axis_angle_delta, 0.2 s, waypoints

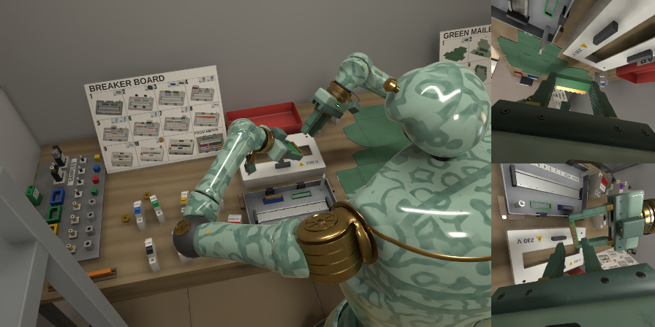R 475 -14 1000, -1 66 -75, -2 75 66, 28. L 475 43 951, 0 -74 -67, 100 0 0, 55. Base. Camera -158 508 1761, 60 -30 -74, -49 -87 -5

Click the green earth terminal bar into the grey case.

right position: 0.0 0.1 -0.1; rotation: 0.35 0.28 -0.89 1.4
left position: 0.0 -0.1 0.1; rotation: 0.38 -0.82 -0.43 0.1; gripper: 4.4
base: 0.0 0.0 0.0
